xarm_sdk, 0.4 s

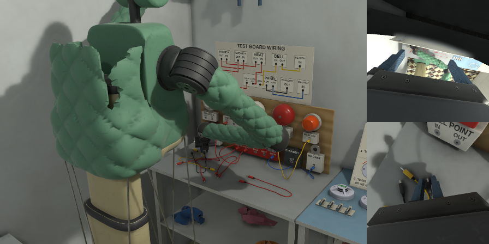R 695 221 17, 41 40 -82, 69 -72 0, 19. L 883 37 812, 0 0 -100, 0 -100 0, 110. Camera -861 -1030 921, 70 63 -34, 65 -76 -6
right.set_servo_cartesian([695.3, 221.4, 17.0, 180.0, -35.1, 44.0])
right.set_gripper_position(144)
left.set_servo_cartesian([882.7, 37.1, 812.1, -179.9, 0.1, 0.0])
left.set_gripper_position(850)

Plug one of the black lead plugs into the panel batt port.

right.set_servo_cartesian([683.8, 209.6, 16.5, 180.0, -35.0, 44.3])
left.set_servo_cartesian([882.3, 36.7, 812.4, -180.0, 0.1, 0.0])
